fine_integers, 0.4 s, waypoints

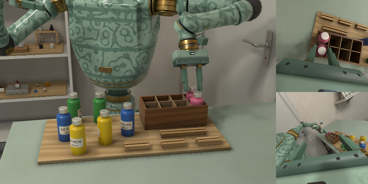R 413 -85 1226, -2 98 -18, 98 -2 -19, 110. L 396 400 969, 44 21 -87, 42 -91 0, 35. Base. Camera 1441 506 1370, -89 -25 -38, -27 96 1
41270,-8530,122568,-14240,-11883,-9718,11000,39571,40041,96864,-28682,-6392,-7461,3535,0,0,0

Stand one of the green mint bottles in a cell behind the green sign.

41271,-8557,122570,-14237,-11887,-9723,11000,39857,39035,99079,-28827,-6180,-7570,3535,0,0,0
